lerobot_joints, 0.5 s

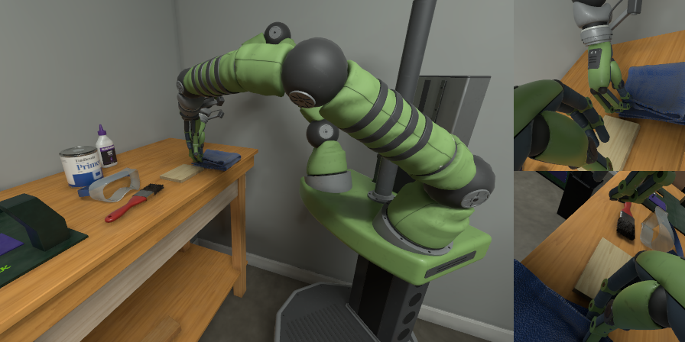R joints 23 13 -13 110 28 45 -103, 489 -479 989, -6 -6 -100, 69 72 -8, 3, tips 15 29 146, 23 47 145, 6 46 145. L joints -18 61 47 74 -38 41 -21, 533 -315 1086, 1 -10 -100, -7 99 -10, 41, tips 15 -12 146, 23 -69 144, 6 -69 144. Torso joints 486. Camera 639 517 1324, -35 -86 -37, -93 38 1
{"right_j1.pos": 23.0, "right_j2.pos": 13.0, "right_j3.pos": -13.3, "right_j4.pos": 110.5, "right_j5.pos": 27.5, "right_j6.pos": 44.5, "right_j7.pos": -103.4, "right_grip.pos": 3, "right_thumb_x.pos": 14.8, "right_thumb_y.pos": 28.6, "right_thumb_z.pos": 146.3, "right_index_x.pos": 23.3, "right_index_y.pos": 46.8, "right_index_z.pos": 144.6, "right_middle_x.pos": 6.5, "right_middle_y.pos": 46.4, "right_middle_z.pos": 145.5, "left_j1.pos": -18.4, "left_j2.pos": 60.9, "left_j3.pos": 46.8, "left_j4.pos": 74.5, "left_j5.pos": -38.1, "left_j6.pos": 41.4, "left_j7.pos": -21.0, "left_grip.pos": 35, "left_thumb_x.pos": 14.7, "left_thumb_y.pos": -12.4, "left_thumb_z.pos": 146.5, "left_index_x.pos": 23.2, "left_index_y.pos": -68.6, "left_index_z.pos": 143.5, "left_middle_x.pos": 6.2, "left_middle_y.pos": -69.0, "left_middle_z.pos": 144.0, "t1.pos": 485.6}

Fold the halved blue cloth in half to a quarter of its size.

{"right_j1.pos": 18.7, "right_j2.pos": 12.3, "right_j3.pos": -14.0, "right_j4.pos": 111.0, "right_j5.pos": 21.3, "right_j6.pos": 42.9, "right_j7.pos": -95.5, "right_grip.pos": 0, "right_thumb_x.pos": 15.8, "right_thumb_y.pos": 42.8, "right_thumb_z.pos": 145.3, "right_index_x.pos": 21.3, "right_index_y.pos": 35.9, "right_index_z.pos": 140.5, "right_middle_x.pos": 5.5, "right_middle_y.pos": 41.0, "right_middle_z.pos": 141.9, "left_j1.pos": -18.4, "left_j2.pos": 60.9, "left_j3.pos": 46.8, "left_j4.pos": 74.5, "left_j5.pos": -38.1, "left_j6.pos": 41.4, "left_j7.pos": -21.0, "left_grip.pos": 35, "left_thumb_x.pos": 14.7, "left_thumb_y.pos": -12.4, "left_thumb_z.pos": 146.5, "left_index_x.pos": 23.2, "left_index_y.pos": -69.0, "left_index_z.pos": 143.7, "left_middle_x.pos": 6.1, "left_middle_y.pos": -68.6, "left_middle_z.pos": 143.7, "t1.pos": 485.5}
